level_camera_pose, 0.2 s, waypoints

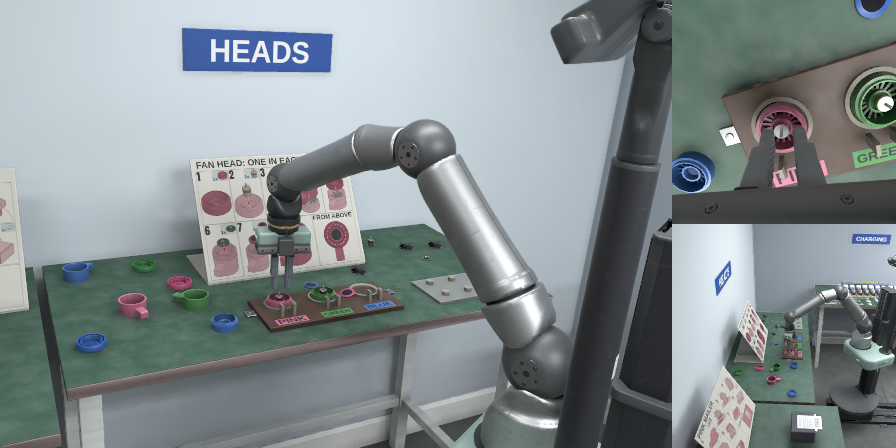R -83 579 1295, -1 100 -1, 97 1 25, 16. Base. Camera 644, 2 32 95, 100 -6 0
R479645574499600499597501525016 B500500500

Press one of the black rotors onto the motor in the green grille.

R485639581499600499597501525054
